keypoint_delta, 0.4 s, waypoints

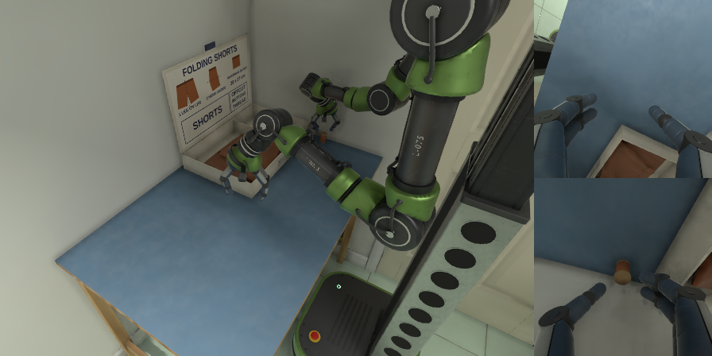R 275 742 1226, 8 97 21, -98 4 17, 46, tips 0 -32 145, 12 31 146, -12 31 147. L -48 605 649, 0 100 -1, -99 0 11, 70, tips 0 45 146, 12 -43 147, -12 -43 147. Base. Camera 822, 1 65 76, 100 -2 0

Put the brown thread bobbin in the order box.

R499504502499499501508501498t500504499i500497500m500496500 L500500500t500500500i500500500m500500500 B500500500
